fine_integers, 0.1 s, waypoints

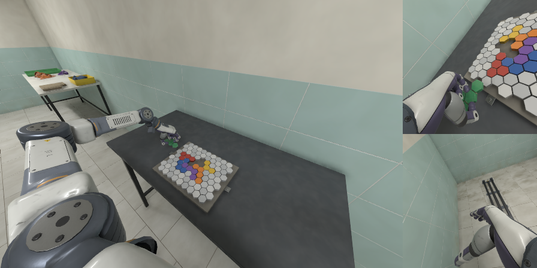R 369 -506 289, 77 -7 -64, -35 -87 -33, 96, tips 15 -12 123, 21 106 124, 4 106 125, -13 107 122, -28 104 102. L 494 555 52, 1 1 -100, -87 49 0, 15, tips 17 -26 107, 18 -66 108, 7 -45 63, -10 -43 56, -22 -42 51. Base. Head 37 35. Camera 120 53 547, 65 49 -58, 60 -80 0
36885,-50584,28890,-26170,7146,-12541,9600,1494,-1202,12307,2112,10565,12424,394,10633,12532,-1255,10668,12163,-2814,10436,10223,49378,55501,5219,-15892,27009,39,1455,1741,-2574,10696,1781,-6603,10836,654,-4454,6269,-992,-4338,5564,-2181,-4170,5080,0,0,0,6480,6191

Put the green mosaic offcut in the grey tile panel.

36888,-50590,28890,-26165,7145,-12545,9600,1492,-1200,12307,2112,10562,12425,393,10631,12533,-1256,10666,12164,-2815,10434,10224,49292,52300,5219,-11185,29305,24,0,1811,-3448,10351,1946,-5522,10362,654,-4456,6259,-1004,-4365,5543,-2143,-4170,5079,2,-12,3,6429,6191
